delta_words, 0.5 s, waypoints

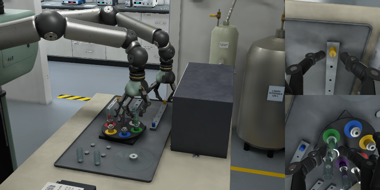R -23 561 1156, -3 100 0, -92 -3 -38, 19, tips 0 -19 145, 23 78 145, 0 17 146, -23 78 145. L 111 622 1454, -1 100 0, 96 1 -27, 26, tips 0 23 144, 23 -102 129, 0 -21 147, -23 -103 129. Base. Camera 670, 0 38 92, 100 0 0

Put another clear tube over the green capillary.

R up 5 near 1 open 10t500494500i500504498m500506500r500504498 L down 13 tipaway 0 close 13t500494500i500499500m500507500r500500501 B500500500
